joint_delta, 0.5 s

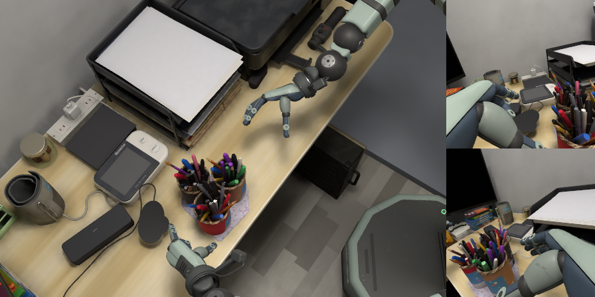R joints 105 61 51 118 -3 23 -14, 549 -137 183, 27 83 -48, 95 -32 -2, 81, tips 13 -10 103, 18 89 104, 3 90 105, -11 90 102. L joints 95 29 57 49 -3 -37 -36, 699 131 188, -5 -67 -74, -92 32 -22, 60, tips 12 10 103, 12 -88 104, 6 -36 62, -8 -33 55. Torso joints 683. Camera 546 407 1192, 9 -43 -90, -100 -6 -7

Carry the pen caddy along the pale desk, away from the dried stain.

R343441507441239557443500 L370542633498433488609501t500500500i500500500m500500500r500500500
